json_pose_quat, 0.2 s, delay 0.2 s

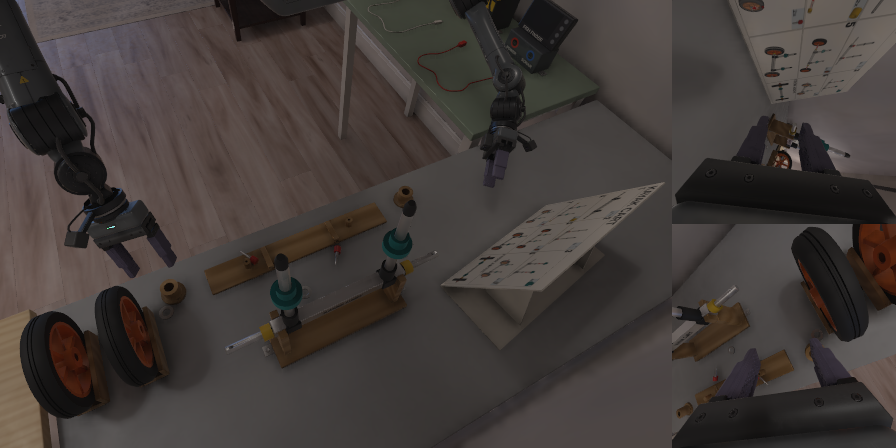R 399 -558 196, 48 10 -87, -33 -90 -29, 70. L 515 253 117, 67 -69 -27, 24 -14 96, 44. Base. Camera 853 -444 885, -45 30 -84, 49 87 4
{"right": {"position": [0.399, -0.558, 0.196], "rotation": [0.104, -0.946, 0.199, -0.234], "gripper": 0.070}, "left": {"position": [0.515, 0.253, 0.117], "rotation": [0.570, 0.725, 0.327, 0.206], "gripper": 0.044}, "base": [0.000, 0.000, 0.000]}

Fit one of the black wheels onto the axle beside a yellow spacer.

{"right": {"position": [0.386, -0.619, 0.213], "rotation": [0.038, -0.954, 0.088, -0.285]}}
